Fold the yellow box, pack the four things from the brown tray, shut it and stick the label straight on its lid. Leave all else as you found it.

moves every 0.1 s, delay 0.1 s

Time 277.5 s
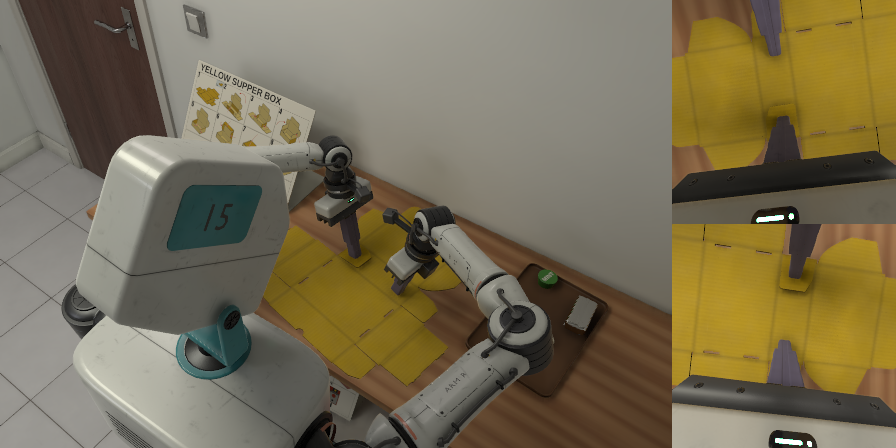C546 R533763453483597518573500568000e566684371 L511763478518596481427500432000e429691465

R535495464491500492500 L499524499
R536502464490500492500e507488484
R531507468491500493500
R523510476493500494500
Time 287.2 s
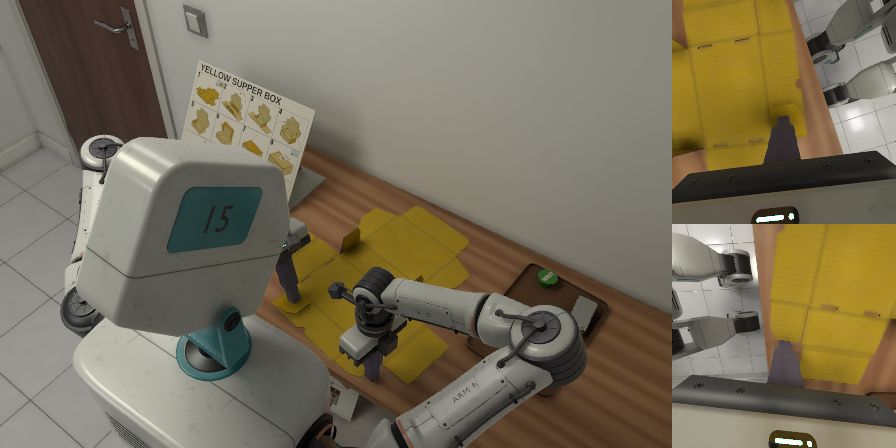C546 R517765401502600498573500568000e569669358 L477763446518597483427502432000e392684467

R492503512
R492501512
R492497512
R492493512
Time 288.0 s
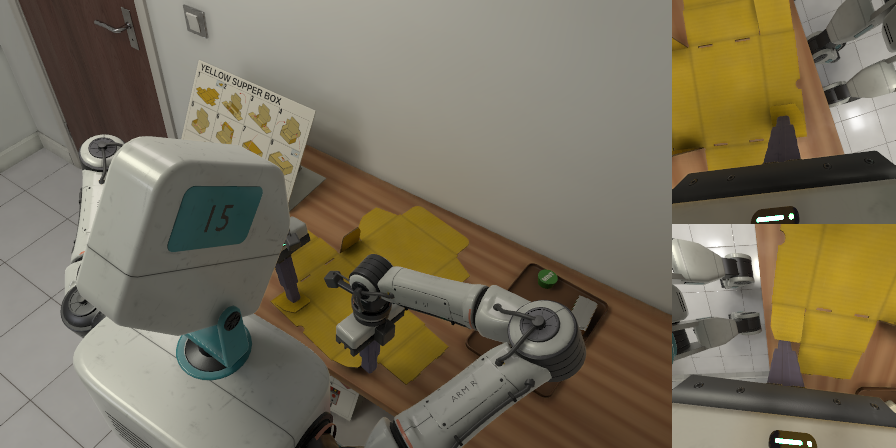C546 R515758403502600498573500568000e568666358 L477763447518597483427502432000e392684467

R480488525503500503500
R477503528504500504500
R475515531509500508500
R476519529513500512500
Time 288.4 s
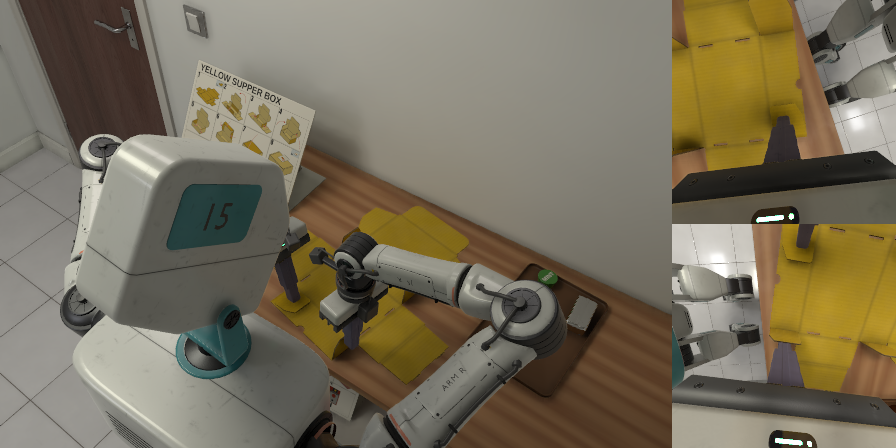C546 R506754414497600504573500568000e563664364 L477763447518597483427502432000e392684467

R482518521512500511500
R489516513508500508500e505511499
R495515507504500504500
R498514504
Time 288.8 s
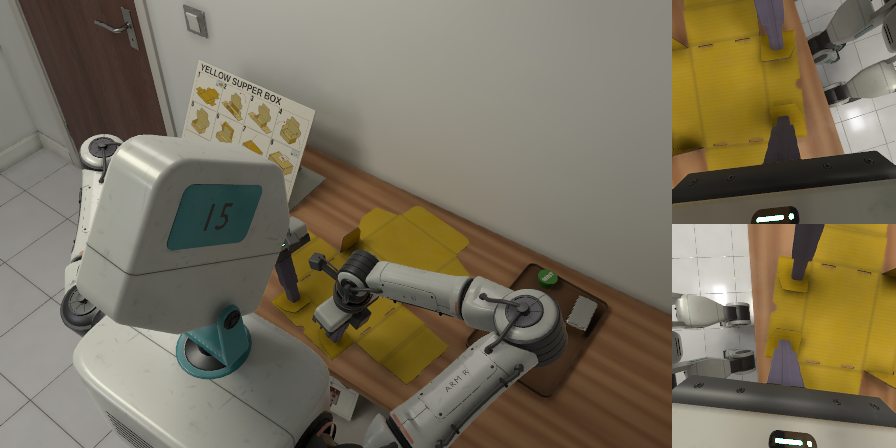C546 R499761421483597518573500568000e565670365 L477763447518597483427502432000e392684467

R500509502500500501500
hold
hold
R501494501499500500500 L499506497
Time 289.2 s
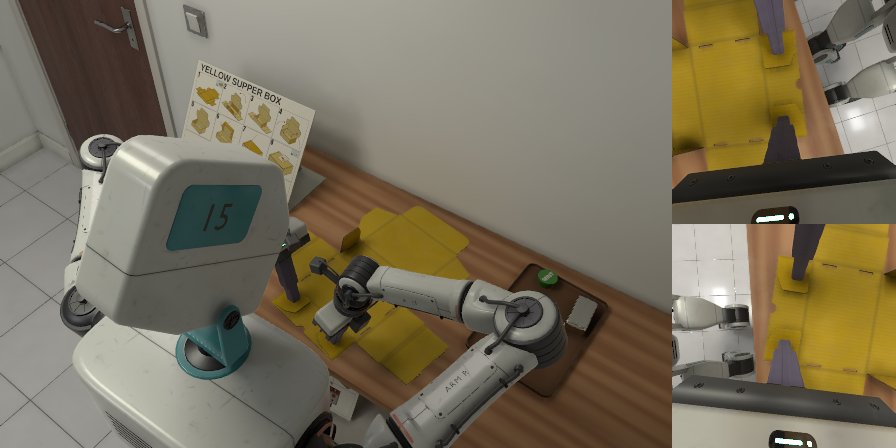C546 R498763422483597519573500568000e566672366 L477763447518597483427502432000e392684467

R502482500499500499500 L498492498499500502500
R503467498499500499500 L497471501
R504461494497500497540 L501457503500500500540
R508475487492500492540 L517471507497500497540
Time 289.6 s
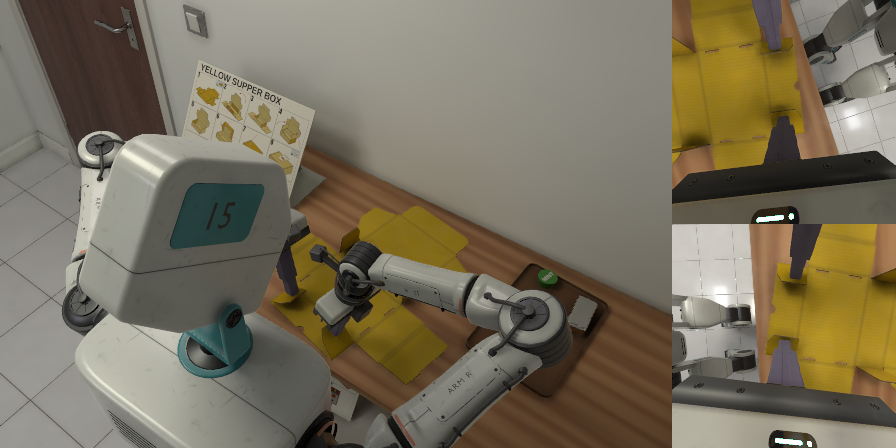C546 R500753421484597517574500568000e566668363 L476755447516597483427500432000e391682466

R511495481487500489540 L535491511493501494540
R509511486490500492540 L543507512491500493540e526510505
R505520492496500497540e495502508 L546515511491500492540
R502529494498500499531 L544520507492500492538
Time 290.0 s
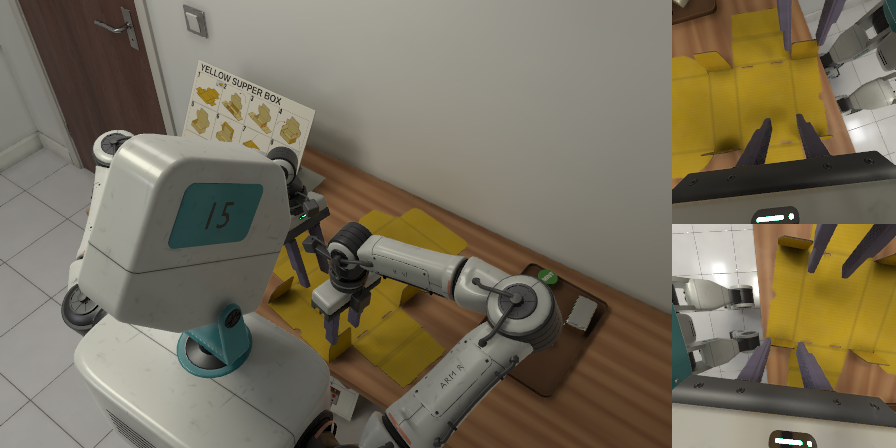C546 R503749416496600505574499568057e561662365 L491751451524593473427499432056e398682467

R501536494 L539523502494500493500
R501501501500500500500 L501501501500500500500
R502500500500500499500
hold
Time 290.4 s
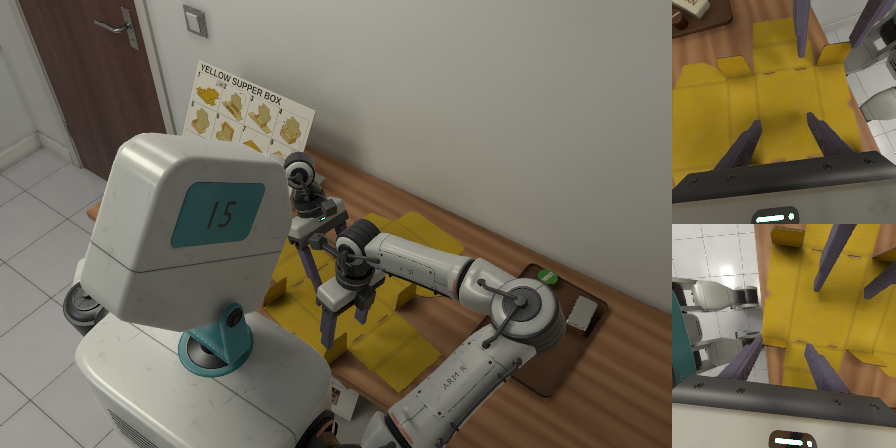C546 R503748417492600503574504567079e562664365 L500755453528590468426499432084e407687468

L499501500
hold
hold
R494498490501501497500 L506507490498501498500
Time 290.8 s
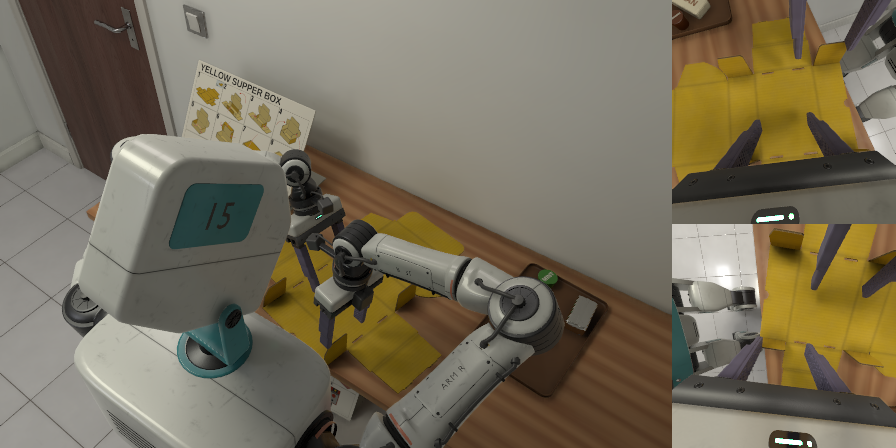C546 R503749416493600504574502567079e562663365 L499754452528590468426499432084e405686468

R489497482501501496500 L512515482497502496500
R491507486501501497500 L511520483
R496520494e496501508 L508523489
R499526499499500500500 L505523495499500500500
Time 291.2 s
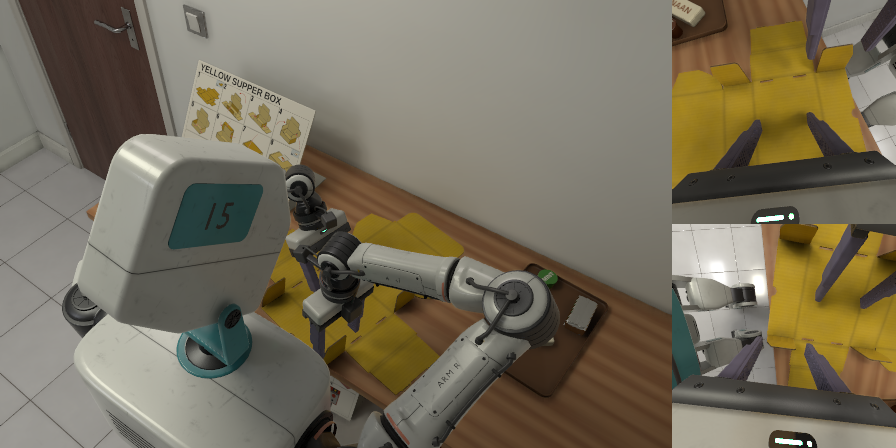C546 R500751411498600505575498566079e560660365 L503761446531588465425500434084e407690469

R500523500 L501520499
R501514501 L499519500
hold
hold
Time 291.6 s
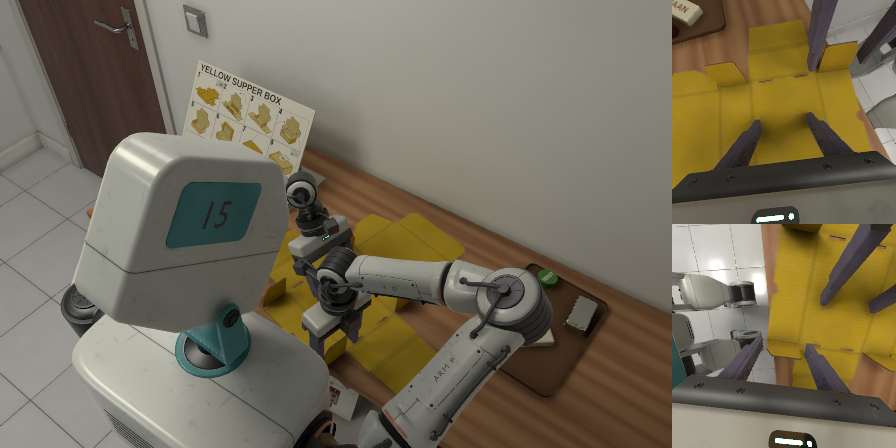C546 R499758411498600505575499566079e559663369 L504763445532588464425500434084e409692469

hold
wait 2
R502501502
hold
hold
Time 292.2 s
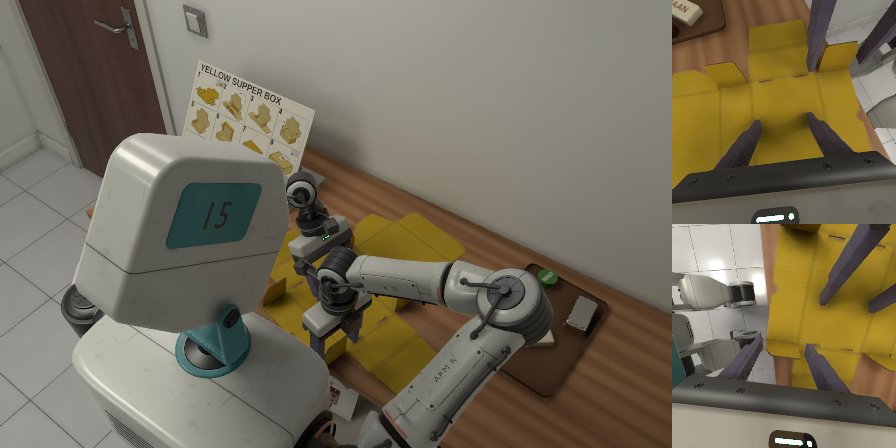C546 R500758411498600505575499566079e559663369 L504763445532588464425500434084e409692469

hold
R505500503500501501500
R510498506499501501500
R512492508
R513486511
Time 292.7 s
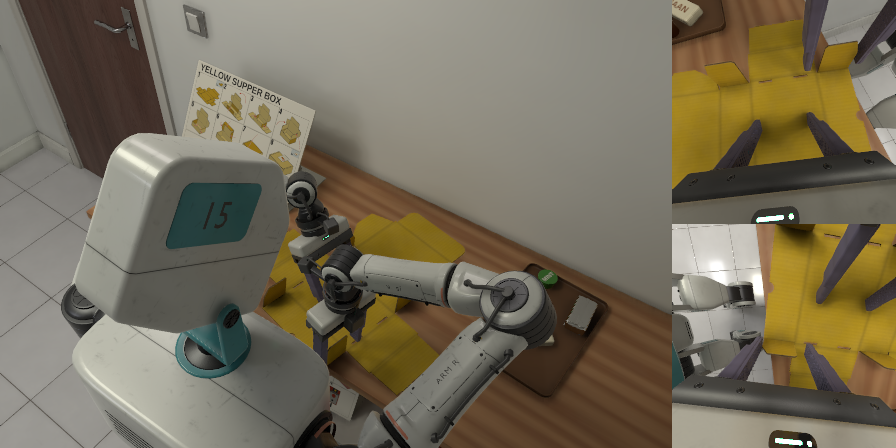C546 R501758412497600504575500566079e560664368 L504763445532588464425500434084e409692469

R516484515 L497519499
R519486517
R522489519
R523493520
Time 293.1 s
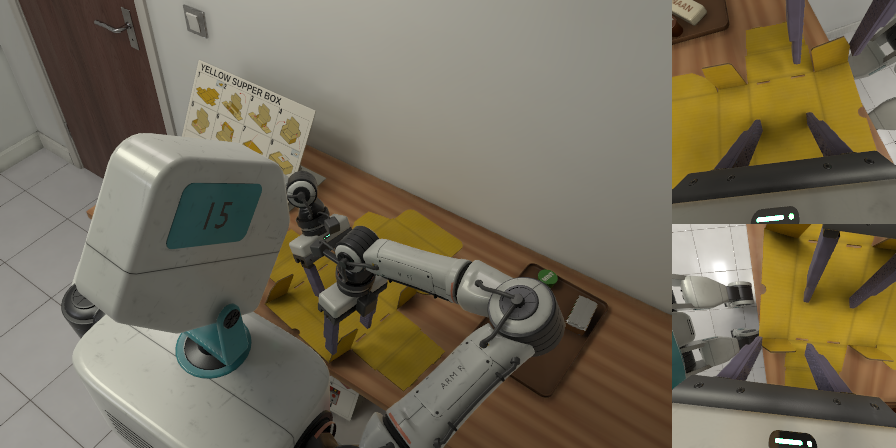C546 R507751416496600503575502566080e563664365 L505763446533587464426500432083e409692469

R524498521
R523502519
R521507517
R518510514e500503502
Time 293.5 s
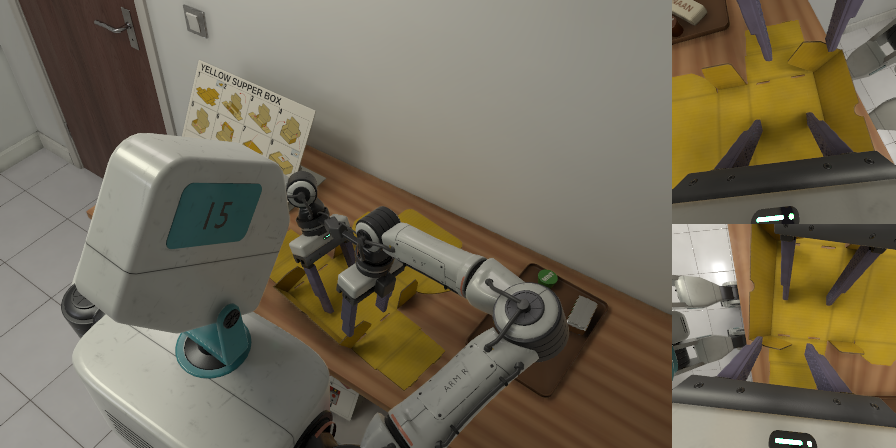C546 R515748423495600503575502566080e564665364 L505763446533587464426500432083e409692469

R516512512e499502502
R514512511501500498500 L494517498
R509510506 L490509504
R504507502 L484497510501503502500
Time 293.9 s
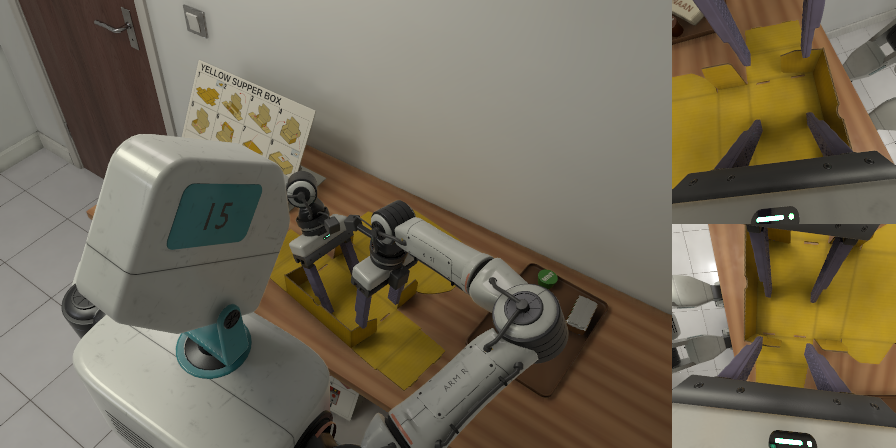C546 R521750429495600503576502565079e564667365 L505763446533587464426500432083e409692469

L482479515e485485499
L487461513501501500460
L487457504
L484462495501500501500
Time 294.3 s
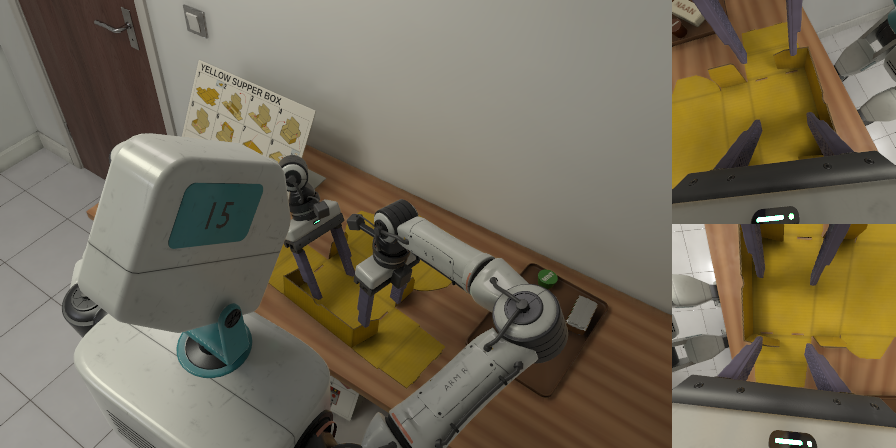C546 R522750429495600503576502566079e564667365 L498754451531588464425500434084e403687468

L478478480501500502500
L475495469501500502466
L481510471
L491520479500501501500
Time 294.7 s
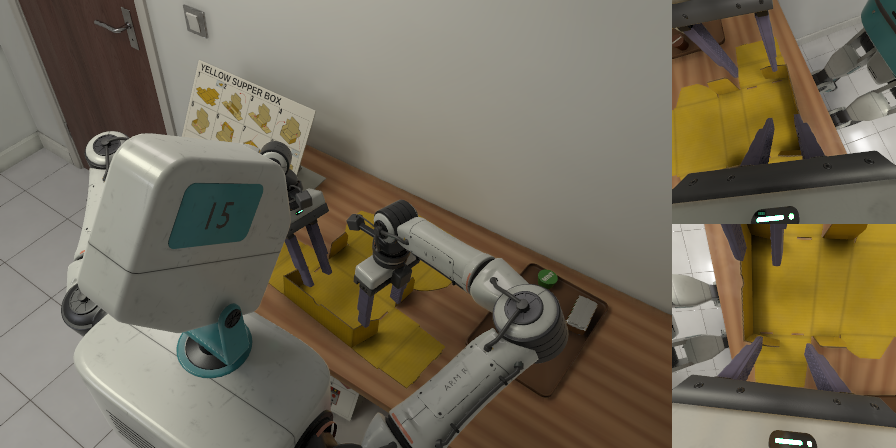C546 R522750429495600503576501566079e564667365 L489744443530589467425500434036e394682467

L499526486e503506502
L503528491500500501464e508505502
L504523495
L504515496
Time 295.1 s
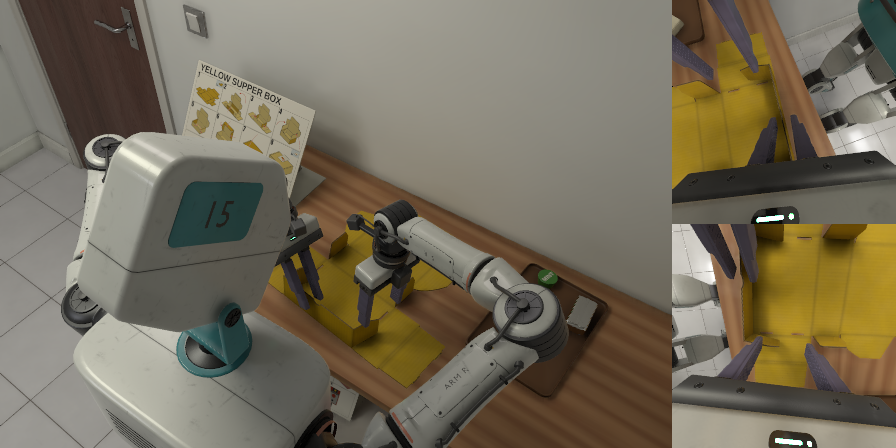C546 R522750429495600503576501566079e564667365 L488754435528590467425500434015e394684467

R501507501 L501511496
hold
L498511496
hold
hold
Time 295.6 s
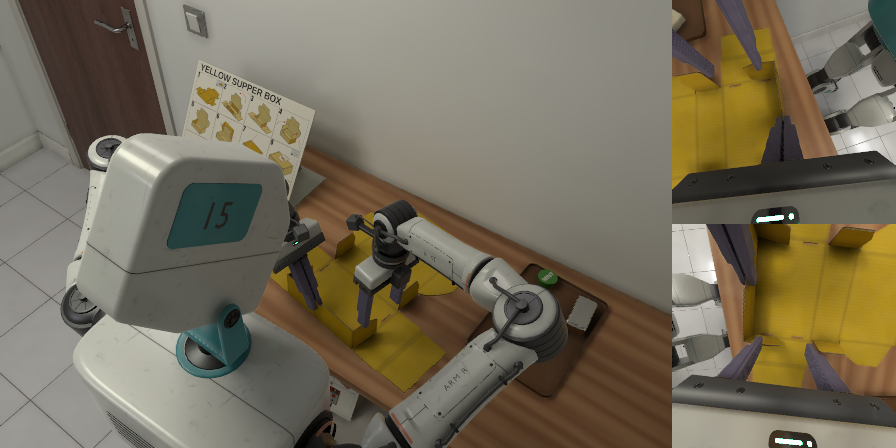C546 R521750429495600503575502566079e564667365 L489755436530590468426501432002e395685467

R508496506502498498500 L499511498
R516488511502497497500 L499512499
R525492521505498495500 L499512500
R532503530507499493500
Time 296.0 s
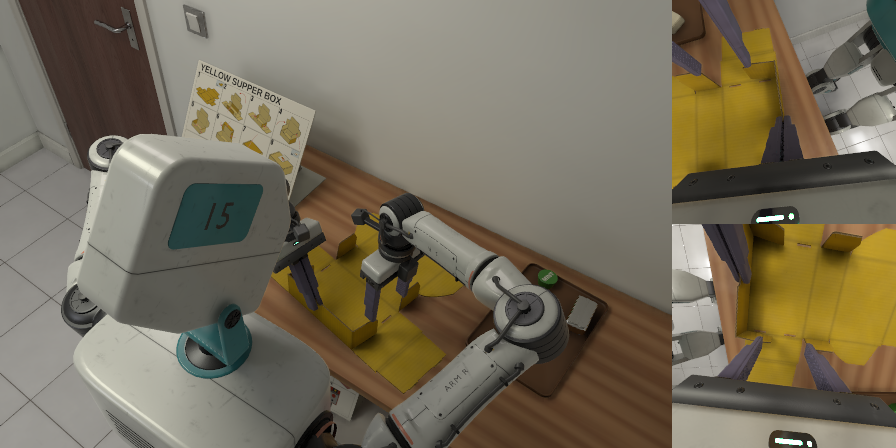C546 R526746432497600505573498568079e564667364 L489755436530590468426501433002e395685468

R533512531506500492500
R527517527506500493500
R516522517504500496500
R506526506
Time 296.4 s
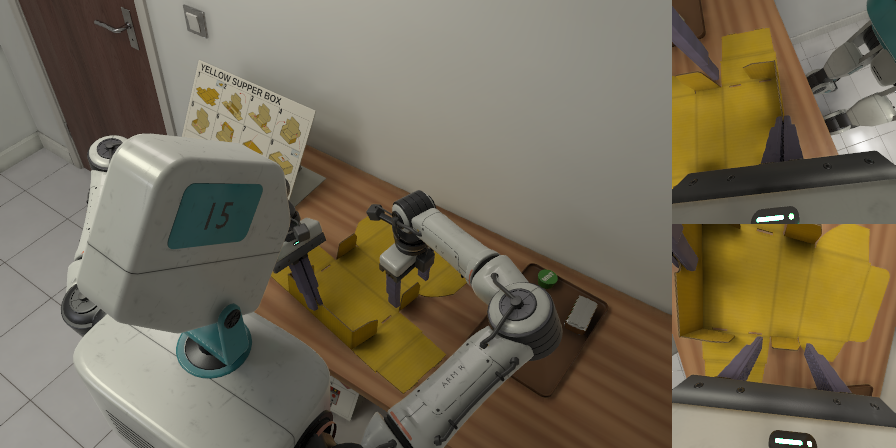C546 R539752444507599514572485567079e564670367 L489755436530590468426501433002e395685468

R498521499e500503502
R493512494e500498499
R490496491499500501500
R489486489497500503500
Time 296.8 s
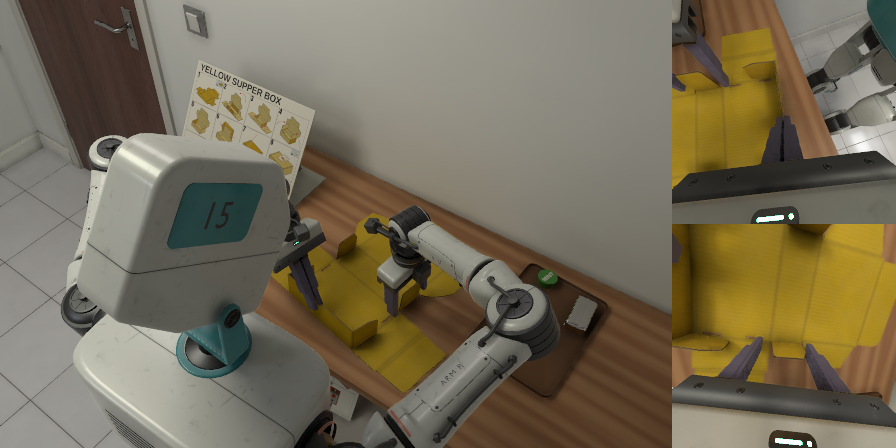C546 R537759443508599514572484567079e564672369 L489755436530590467425501433002e395685468

R486483488496500505500
R483484486496500505483
R480487483495499505500
R478490481494499506468
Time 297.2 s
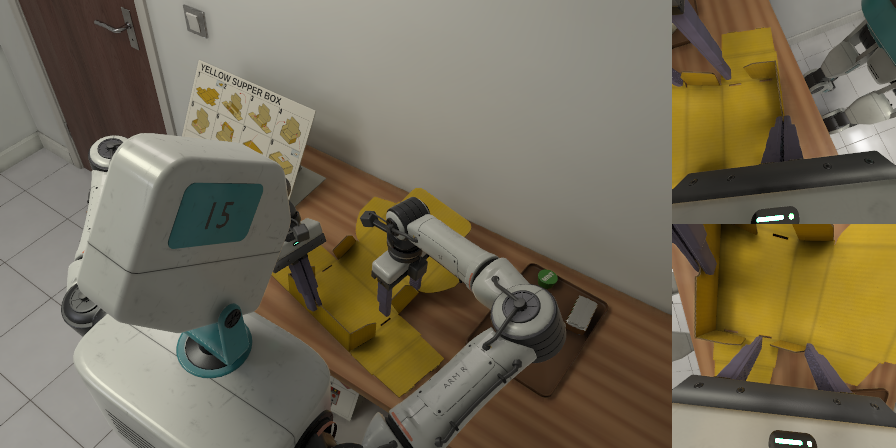C546 R532751437503599510573491568080e564669366 L489755435529590466424500435002e396685468

R480496482495500505500
R481505481496500504500
R483512483496499503500
R488514487
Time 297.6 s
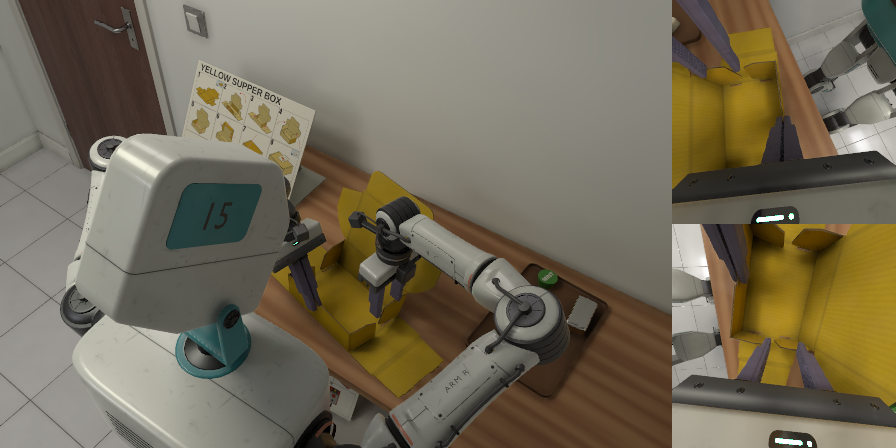C546 R524748430498600507573497568048e565667364 L489755435529590466424500435002e396685468

R494513493
R499510497
hold
hold
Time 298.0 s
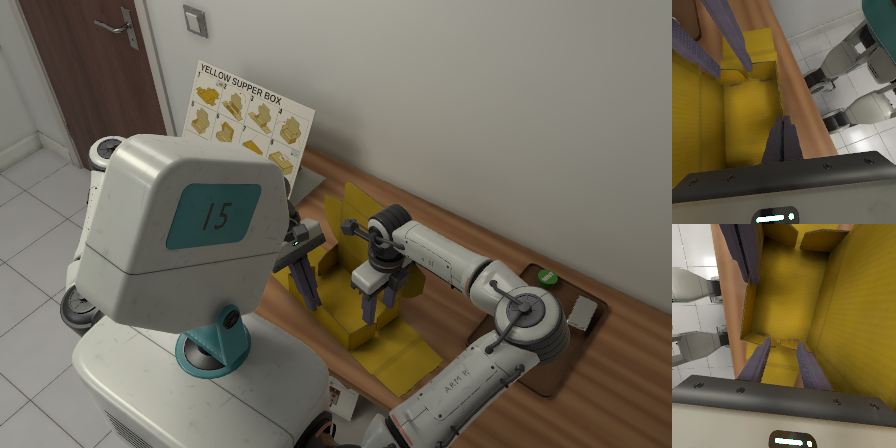C546 R521749428498600506573498569048e565667364 L489755435529590466424500435002e396685468

L501507502500499501520
R502509500 L500500503500499501528
L498488506500500500500
L495477509501503500540
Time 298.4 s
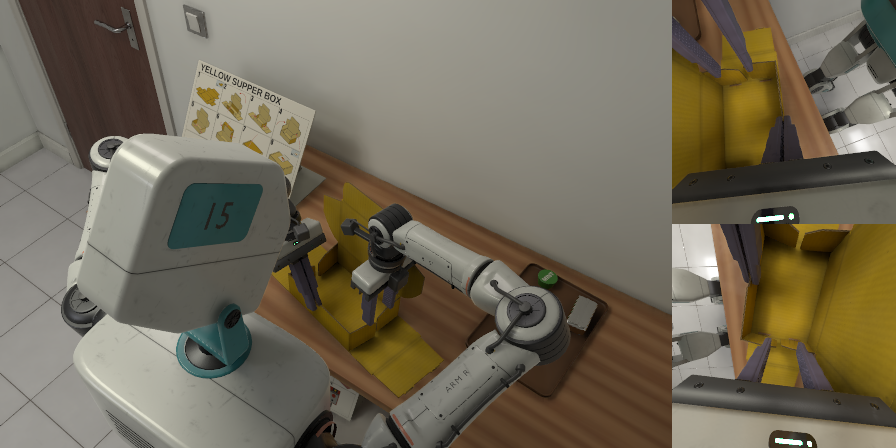C546 R521749428497600506573498569048e565667364 L489755436528590466424499436003e396685468

L494477511505512499536
L495487511510522499500
L495493510512528500500
L496495511513530499500e514490499
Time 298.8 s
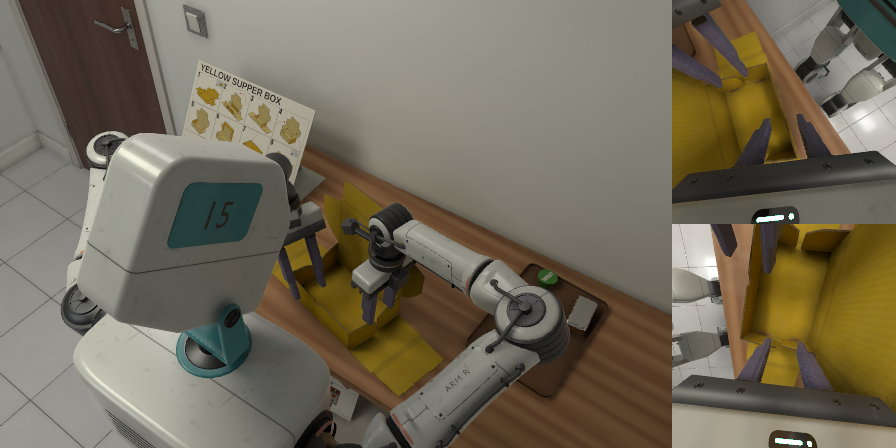C546 R521750428497600506573498569048e565667364 L486747440521593470410506456048e396682467

L497497512513530499500
L497497513513530499500
L499498513513530499500
L501499514513530499500
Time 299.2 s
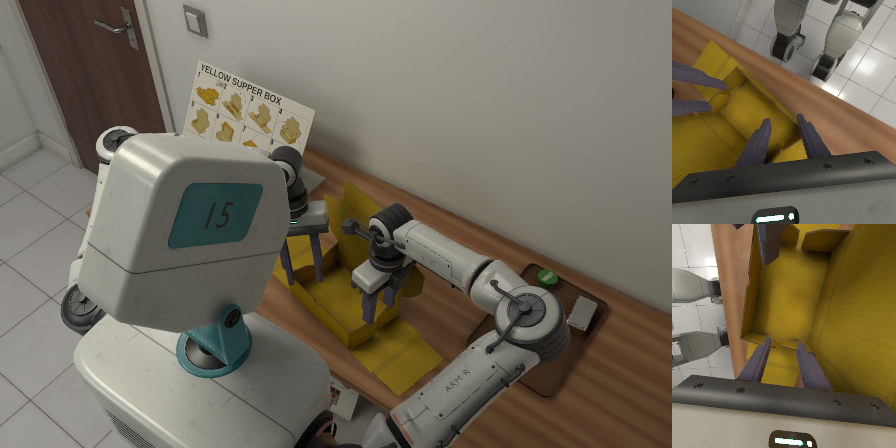C546 R521750428497600506573498569048e565667364 L484745445511598482401512503048e401679467

L503501519511531500500
L505503523508532502500e516497499
L508505526507532503500
L510506526507530503500
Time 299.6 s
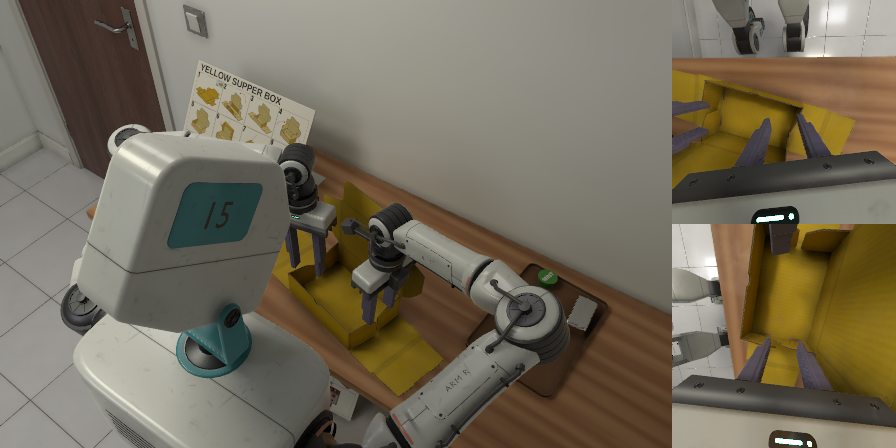C546 R521750428497600505573498569048e565667364 L486745454504600493414507551048e407678467

L509506521506524502500
L506504514504517501500
L503502508502509501500
L502501503501503500500
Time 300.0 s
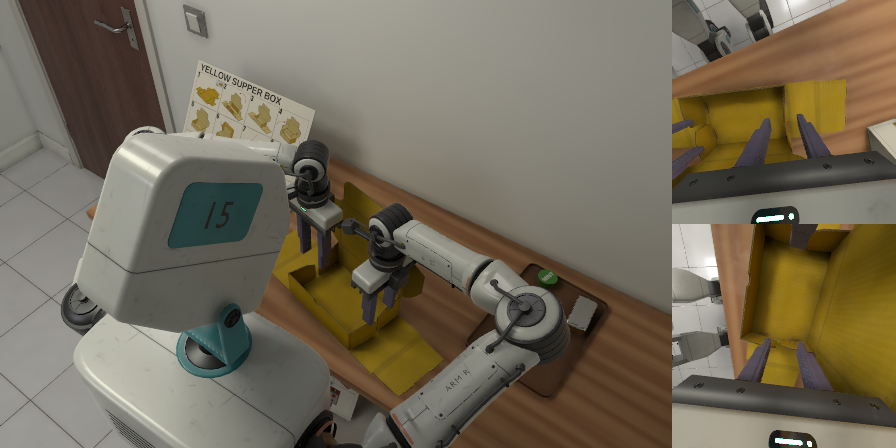C546 R521750428497600505573498569048e565667364 L488747462500600499435501576048e413679467

L501501501
hold
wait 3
L501500500
L501499499
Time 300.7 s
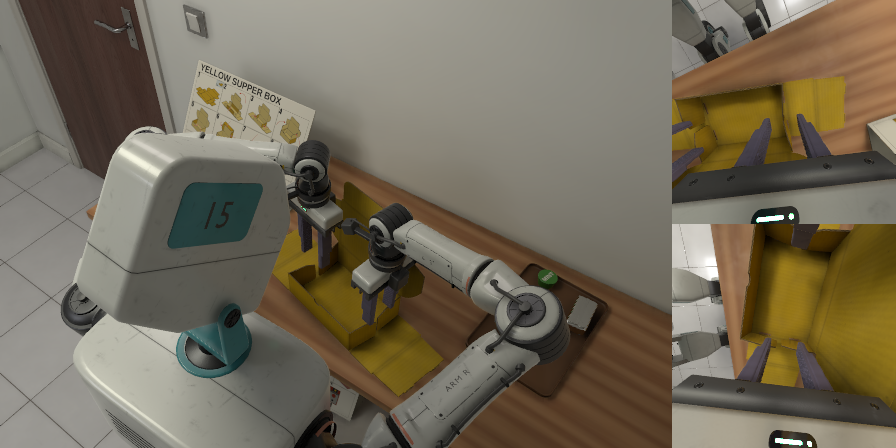C546 R521750428497600505573498569048e565667364 L489747462500600500436500577048e414679467

hold
hold
hold
L501512501
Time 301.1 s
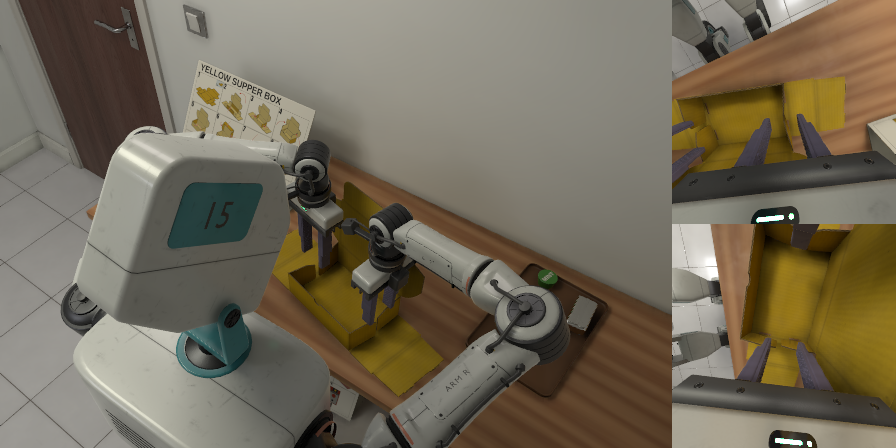C546 R521750428497600505573498569048e565667364 L489746462500600500436500577048e414679467

L501523502
L501528503
L501527503500501500460
L499522504500501500460
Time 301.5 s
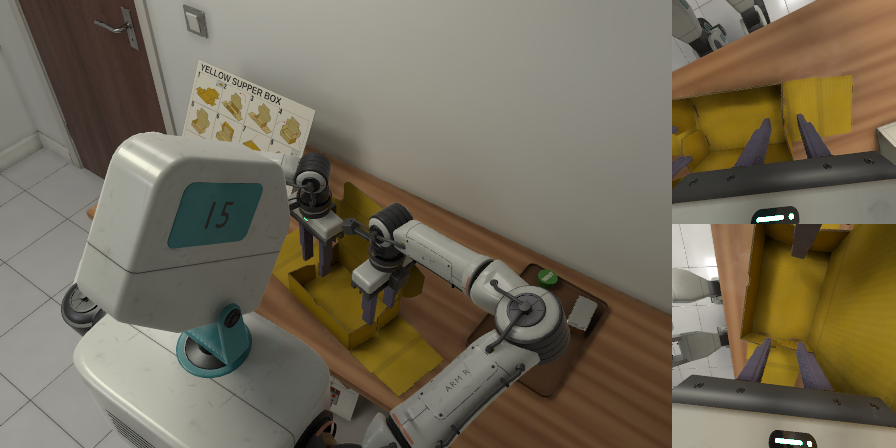C546 R521750428497600505573498569048e565667364 L489756463500600500436500577048e414683467

L497514505500500500460
L497507504500500500460
L500502502500500500475
hold
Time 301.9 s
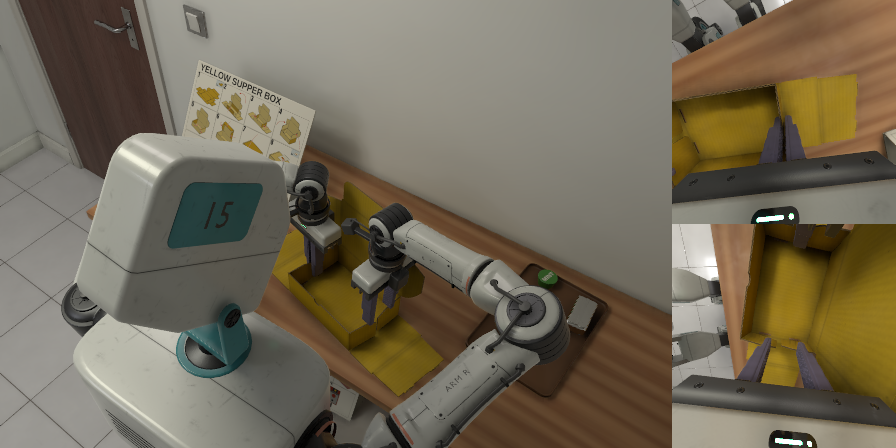C546 R521750428497600505573498569048e565667364 L488761464500600500437500577007e413686468

hold
L500501500
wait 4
R502499497
R503491495498499501472
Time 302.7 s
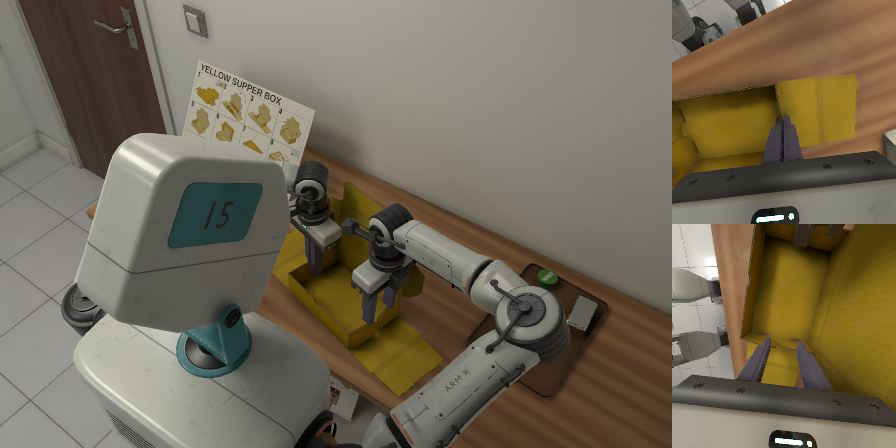C546 R521750428497600505573498569048e565667364 L488761464500600500436500577002e413686468

R503487486499490500500e503493489
R504489475499480498500
R508494467498472497500
R511498466497469497469 L501500500
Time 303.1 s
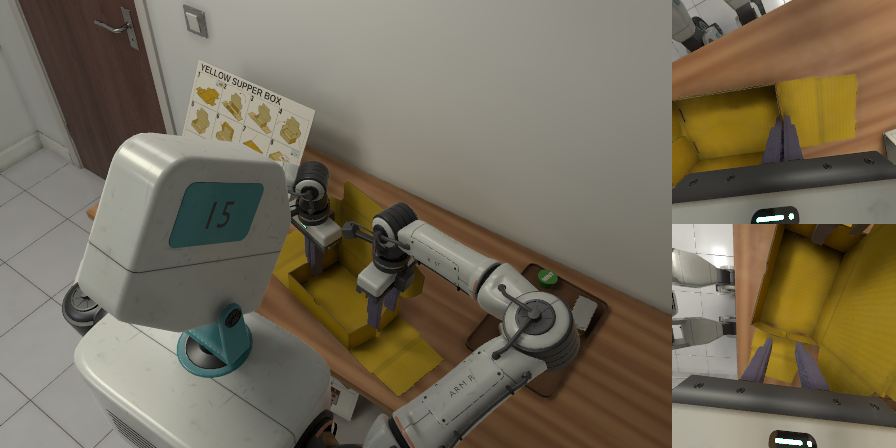C546 R522745421498600503561499579032e567665359 L488761464500600500437500577002e413686468

R514502470498468498500 L500497500
R516506476499468499500 L500494500
R519509480499468500500e512511478 L501492500
R522511482499468500500e511511477 L500493501
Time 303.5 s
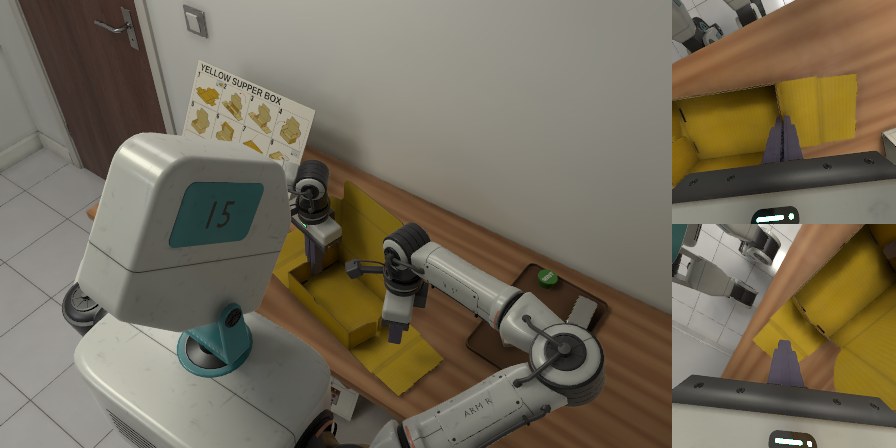C546 R529746408500600501516499599000e573668348 L488760464500600500437500577002e413686468

R523512483499468500500 L500495500
R522512483499467500500
R520512484500467499500
R519513485500469499500
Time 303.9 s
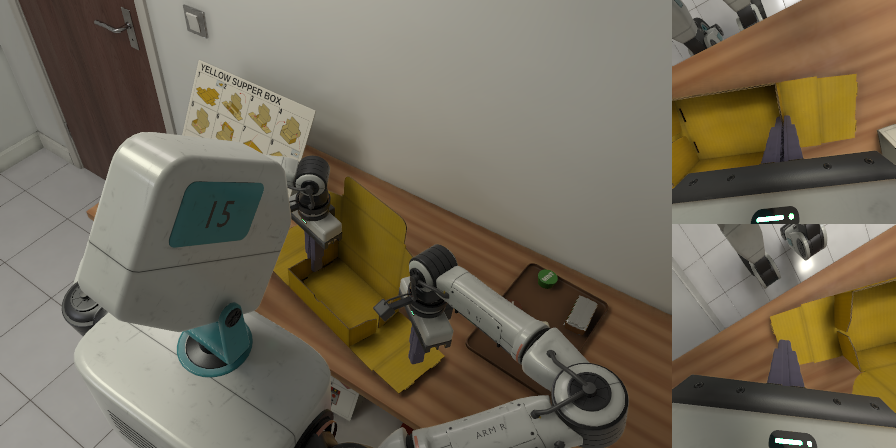C546 R539751401499600500466500594000e579675337 L488758464500600500437500577002e413684468

R514516489500478500500
R509518493499489500500
R505512497499496499500
hold
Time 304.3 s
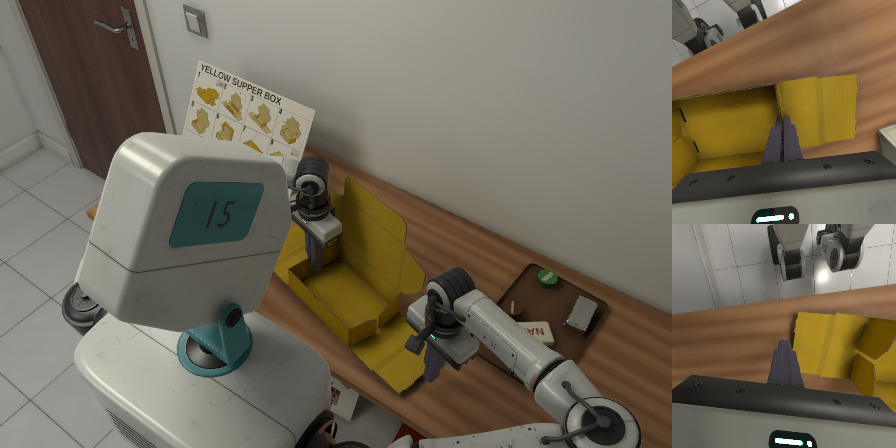C546 R545758396500600500437500578000e581681330 L488758464500600500437500577002e413684468

L500500500
hold
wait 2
R499500499
hold
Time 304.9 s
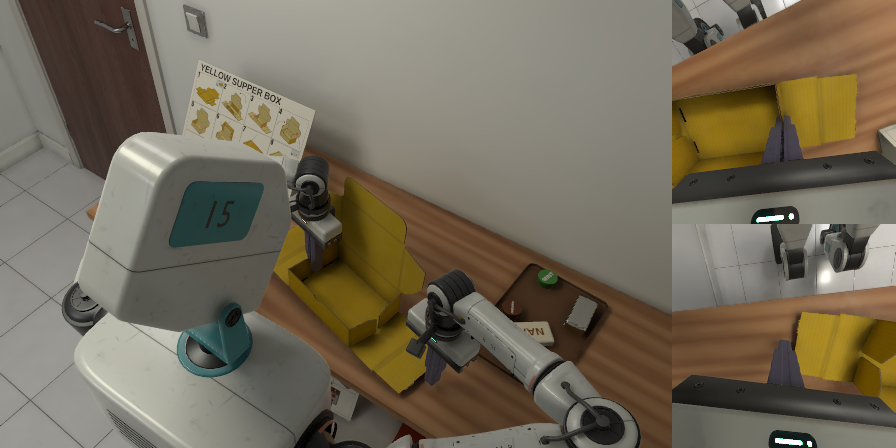C546 R546759396500600500437500577000e581681330 L488758464500600500437500577002e413685468

R499499499
hold
R500500500
Re500498499
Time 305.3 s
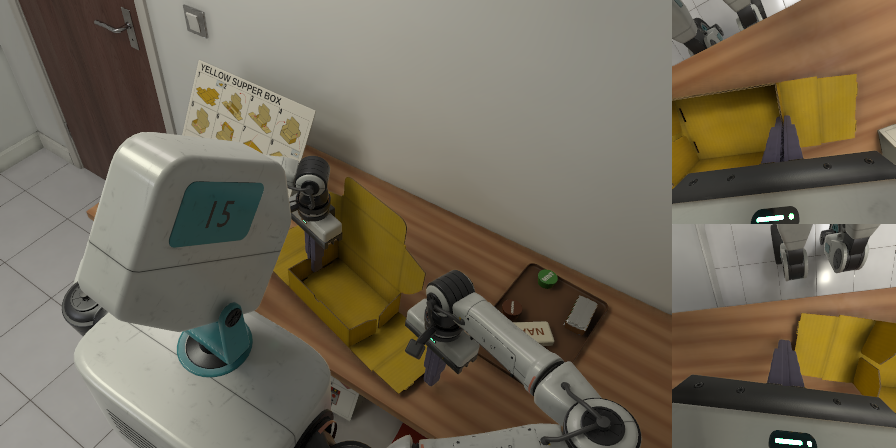C546 R545758395500600500437500577000e581681330 L488758464500600500437500577002e413685468

hold
hold
R499507500
R499514500
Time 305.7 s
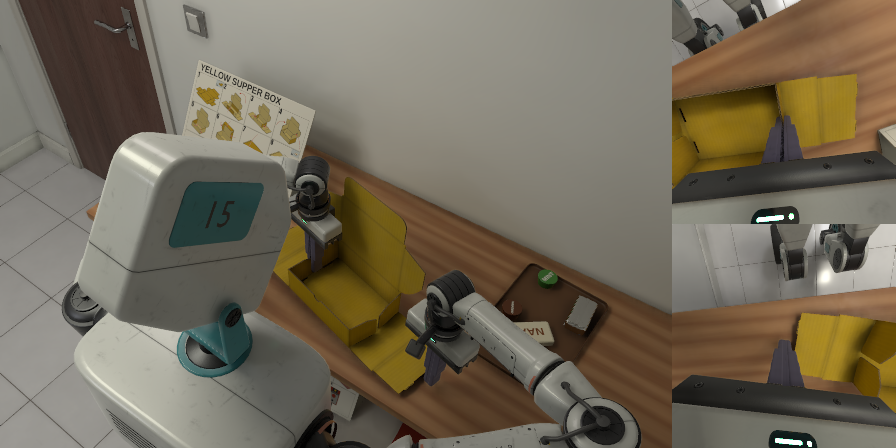C546 R545758395500600500437500577000e581680330 L488758464500600500437500577002e413685468

R500516500
R499514500
R497508503
R495502506
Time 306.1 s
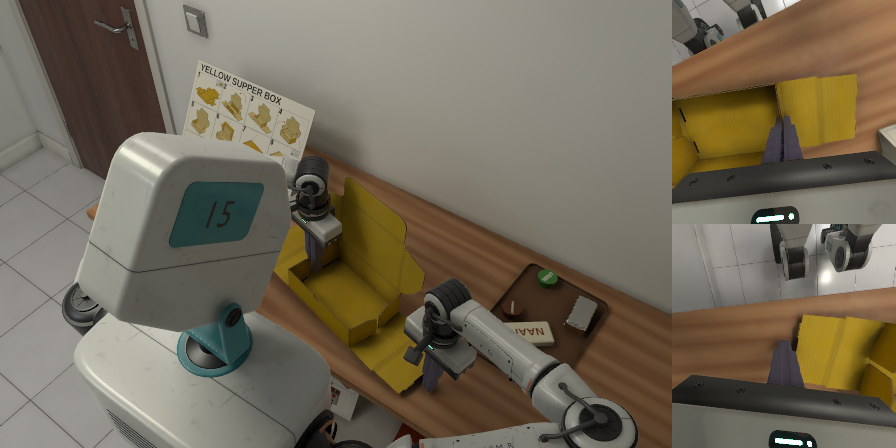C546 R545765395500600500437500577000e581683331 L488758464500600500437500577002e413685468

R494498507
R495495506
R497489505e498492504
R496484505e498489502
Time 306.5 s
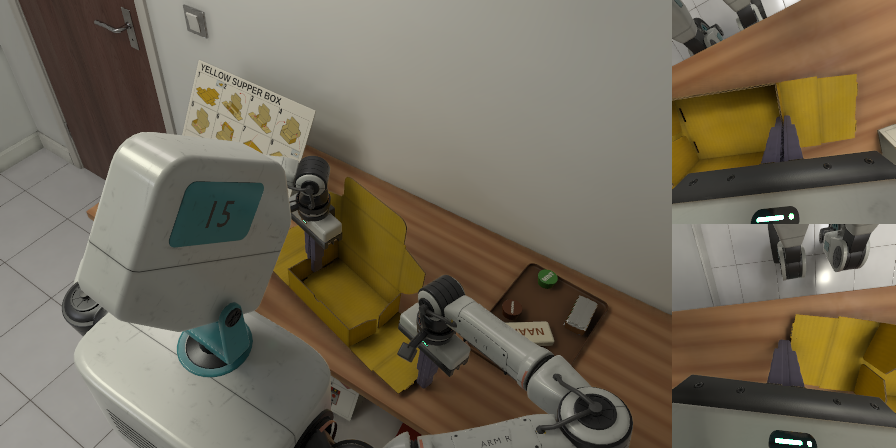C546 R543764398500600500437501577000e581682335 L488758464500600500437500577002e413685468

R494476508e497488504 L500502498
R492468512501500501500e495486508 L500504498
R487467518e493484515 L501505498
R482470522501500500540e490483524 L501505498
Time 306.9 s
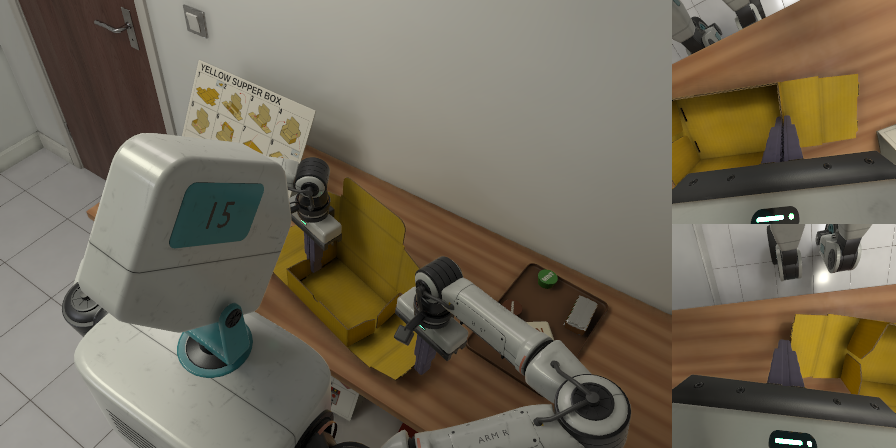C546 R540754401500600500437500577000e579677337 L488759465499600501436499577002e413685468

R481474523500500500540e489485526 L501506498
R482479523500500500540e488487525 L502505498
R479490527501500500540e486491529 L501503499
R475500531501500501540e484496535
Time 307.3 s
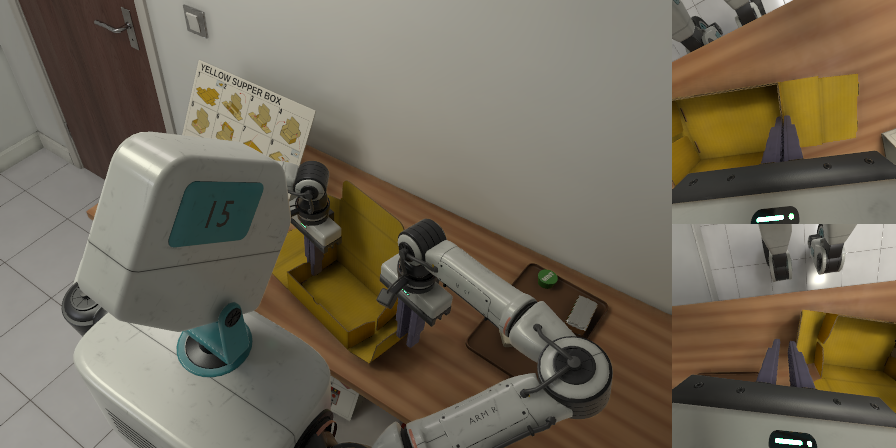C546 R533743410500600499436501577027e574670348 L488761464500600500436500577002e413686468

R474509532500500501523
R477515530
R482519524501500500497
R487521517501500500471
